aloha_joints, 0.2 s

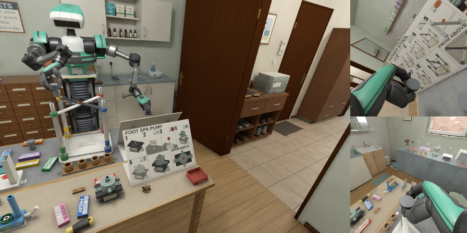R joints 74 8 -52 60 10 -97 115, 691 -125 455, 51 14 -85, 26 -97 -1, 20, tips 16 27 124, 24 62 126, 5 62 125, -10 43 56, -22 42 51. L joints 61 60 -92 83 8 -43 80, 577 421 182, 23 31 -92, -94 -15 -29, 22, tips 15 -27 124, 23 -63 125, 6 -64 124, -10 -42 56, -22 -42 51. Torso joints 418. Base. Camera 1744 -28 772, -77 46 -44, 48 87 8
[1.064, 1.044, -1.606, 1.447, 0.135, -0.759, 1.388, 0.23, 0.015, -0.027, 0.124, 0.023, -0.063, 0.125, 0.006, -0.064, 0.124, -0.010, -0.042, 0.056, -0.022, -0.042, 0.051, 1.286, 0.142, -0.908, 1.049, 0.171, -1.685, 2.009, 0.21, 0.016, 0.027, 0.124, 0.024, 0.062, 0.126, 0.005, 0.062, 0.125, -0.010, 0.043, 0.056, -0.022, 0.042, 0.051, 0.418, 0.000, 0.000, 0.000]

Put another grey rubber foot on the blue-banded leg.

[1.079, 1.044, -1.533, 1.541, 0.145, -0.861, 1.468, 0.08, 0.017, -0.043, 0.119, 0.023, -0.055, 0.122, 0.006, -0.057, 0.122, -0.010, -0.042, 0.056, -0.021, -0.041, 0.051, 1.339, 0.107, -0.877, 0.845, 0.192, -1.560, 1.947, 0.06, 0.017, 0.046, 0.118, 0.022, 0.052, 0.122, 0.006, 0.055, 0.122, -0.010, 0.043, 0.056, -0.022, 0.042, 0.050, 0.418, 0.000, 0.000, 0.000]
